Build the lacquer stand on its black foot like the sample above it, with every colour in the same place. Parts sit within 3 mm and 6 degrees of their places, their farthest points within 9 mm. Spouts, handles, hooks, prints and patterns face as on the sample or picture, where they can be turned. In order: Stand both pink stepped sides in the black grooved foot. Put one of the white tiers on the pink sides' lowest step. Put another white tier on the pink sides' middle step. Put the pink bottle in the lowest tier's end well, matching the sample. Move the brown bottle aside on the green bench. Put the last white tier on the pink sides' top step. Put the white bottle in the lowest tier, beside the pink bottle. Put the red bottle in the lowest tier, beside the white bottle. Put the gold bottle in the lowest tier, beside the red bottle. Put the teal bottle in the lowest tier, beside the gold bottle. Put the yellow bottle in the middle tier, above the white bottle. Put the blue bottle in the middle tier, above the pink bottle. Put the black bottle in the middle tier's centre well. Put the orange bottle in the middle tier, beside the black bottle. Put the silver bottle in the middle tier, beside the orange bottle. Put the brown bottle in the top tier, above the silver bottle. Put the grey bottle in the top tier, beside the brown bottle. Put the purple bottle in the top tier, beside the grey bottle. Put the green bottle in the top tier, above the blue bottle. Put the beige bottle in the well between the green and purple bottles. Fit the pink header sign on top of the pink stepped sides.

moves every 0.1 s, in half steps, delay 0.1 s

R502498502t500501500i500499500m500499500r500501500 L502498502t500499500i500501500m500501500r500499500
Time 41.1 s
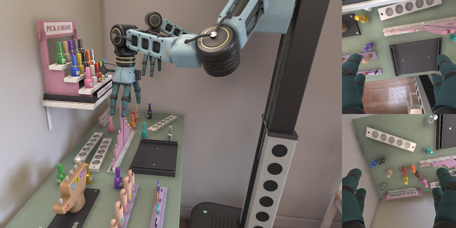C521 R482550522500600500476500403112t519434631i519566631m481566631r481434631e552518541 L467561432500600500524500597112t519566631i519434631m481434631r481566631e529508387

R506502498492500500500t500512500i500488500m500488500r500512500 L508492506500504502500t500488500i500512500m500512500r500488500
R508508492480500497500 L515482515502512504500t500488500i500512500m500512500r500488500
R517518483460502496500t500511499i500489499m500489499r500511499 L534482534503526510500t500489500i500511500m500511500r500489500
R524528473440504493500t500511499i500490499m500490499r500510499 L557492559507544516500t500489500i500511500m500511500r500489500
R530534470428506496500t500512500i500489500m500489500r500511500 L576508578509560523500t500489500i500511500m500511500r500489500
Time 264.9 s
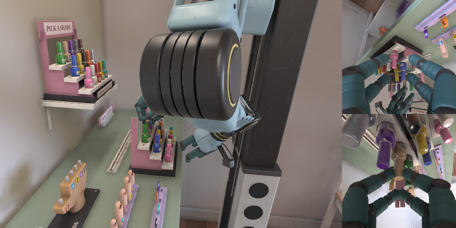C521 R482575436468581451584500445008t518487630i519512630m481505627r481495627e534505526 L520582397463577553418500442029t519522631i519477631m481478631r481522631e506506309

Rt500505498i500491496m500494497r500506497
Rt500499500i500501500m500501500r500499500
Rt500497500i500503500m500503500r500497500
Rt500496500i500505500m500505500r500495500
Rt500492501i500508501m500511502r500490502
Rm500511503r500489503
Rt500497501m500510503r500490503
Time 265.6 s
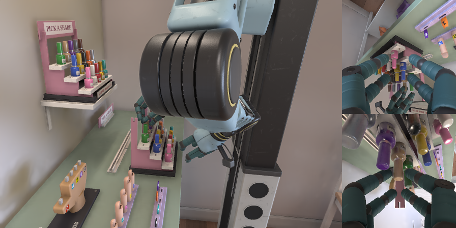C521 R482575436468581451584500445022t518480630i519519630m481513629r481487629e534505526 L520582397463577553418500442029t519522631i519477631m481478631r481522631e506506309

R500496500t500499500
R500480500
R499462502500502500500m500502500r500498500
R486450518501514496500
R468452537501530494500m500501500r500499500
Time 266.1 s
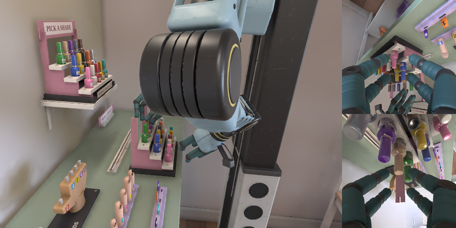C521 R482572436468581451583500445027t518478631i519521631m481521631r481479631e534505527 L520582397463577553418500442029t519522631i519477631m481478631r481522631e506506309

R445472563499548488500
R429494581498564484500
R424512596498576482500
R427522606499582480500
R437528614499586480500
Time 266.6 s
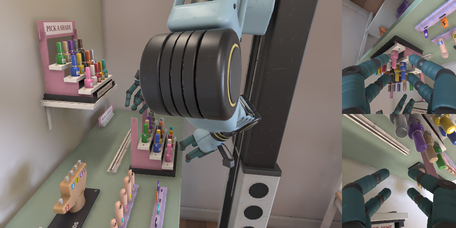C521 R470569450460584464557492418027t518478631i519521631m481522631r481479631e534501530 L520582397463577553418500442029t519522631i519477631m481478631r481522631e506506309

R446530620499588480500
R458532623499590478500e516506496
R469534627499590478500
R480536630498588476500
R489536632496588474500
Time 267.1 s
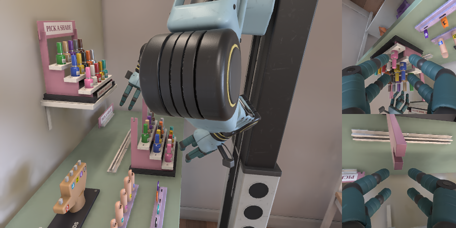C521 R460576478460591490492486401027t518478631i519521631m481522631r481479631e537501530 L520582397463577553418500442029t519522631i519477631m481478631r481522631e506506309

R491536634494588475500
R489534634490588476500
R476532631487588479500
R463528628483590481500
R443522621480590486500
